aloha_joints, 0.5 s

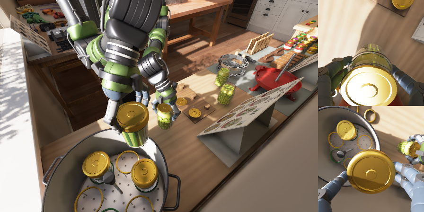R joints -5 18 111 -40 -110 -128, 548 -244 350, -1 1 -100, -39 92 1, 83, tips 0 -51 145, 12 50 147, -12 49 146. L joints -43 8 87 -35 -74 -119, 468 -55 136, 0 0 -100, 97 25 0, 69, tips 0 43 145, 12 -43 146, -12 -44 146. Torso joints 792. Base. Camera 787 -332 641, -54 41 -73, 62 79 -2
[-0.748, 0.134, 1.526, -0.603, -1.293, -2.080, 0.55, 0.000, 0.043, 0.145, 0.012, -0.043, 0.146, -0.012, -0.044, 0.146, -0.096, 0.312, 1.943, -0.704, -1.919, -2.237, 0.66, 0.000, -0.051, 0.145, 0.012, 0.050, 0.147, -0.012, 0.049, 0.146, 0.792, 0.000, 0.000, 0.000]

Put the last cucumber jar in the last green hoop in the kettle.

[-0.777, 0.232, 1.258, -0.629, -1.138, -1.984, 0.44, 0.000, 0.011, 0.137, 0.012, -0.017, 0.141, -0.012, -0.016, 0.141, 0.170, 0.564, 1.524, -0.743, -1.902, -1.978, 0.54, 0.000, -0.016, 0.140, 0.012, 0.022, 0.143, -0.012, 0.022, 0.143, 0.793, 0.000, 0.000, 0.000]
